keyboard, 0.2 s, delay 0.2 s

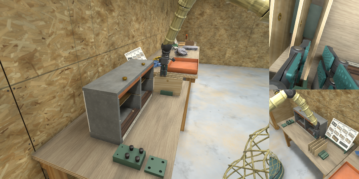R 247 431 1273, -4 100 2, -37 1 -93, 26. Base. Camera 632, -1 42 91, 100 1 0

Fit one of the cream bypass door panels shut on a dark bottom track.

> f9
